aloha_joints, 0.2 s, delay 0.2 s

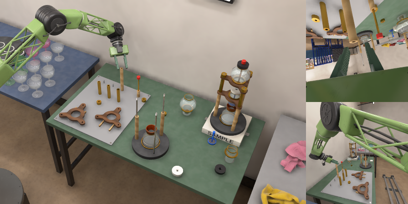R joints -17 58 67 -46 86 -48, 999 106 193, -12 -78 -61, 99 -15 0, 42. Torso joints 571. Base. Camera 384 -1482 1556, 33 64 -69, 90 -43 4
[-0.295, 1.011, 1.178, -0.795, 1.493, -0.831, 0.40, 0.571, 0.000, 0.000, 0.000]

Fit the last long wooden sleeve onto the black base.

[-0.302, 1.016, 1.170, -0.788, 1.498, -0.828, 0.40, 0.571, 0.000, 0.000, 0.000]
